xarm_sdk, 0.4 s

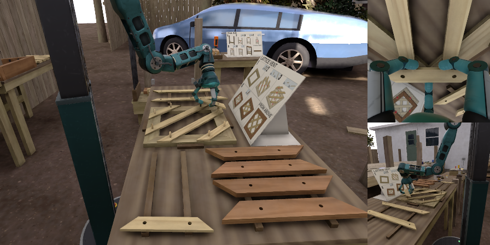R 443 0 906, 0 0 -100, 5 100 0, 47, tips 0 -32 139, 27 16 138, -29 17 138. Base. Camera -24 -926 1321, 31 84 -45, 94 -35 -1
arm.set_servo_cartesian([442.7, 0.1, 905.5, 180.0, -0.1, 177.0])
arm.set_gripper_position(273)
arm.move_thumb(0.0, -31.9, 138.7)
arm.move_index(27.0, 15.6, 137.7)
arm.move_middle(-28.6, 16.5, 138.4)
base.move(0.0, 0.0, 0.0)

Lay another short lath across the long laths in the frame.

arm.set_servo_cartesian([444.3, 0.0, 894.7, 179.5, 0.5, 177.0])
arm.set_gripper_position(188)
arm.move_thumb(0.0, -30.2, 138.5)
arm.move_index(24.8, 14.1, 136.6)
arm.move_middle(-23.7, 13.6, 136.1)
base.move(0.2, 0.0, 0.0)
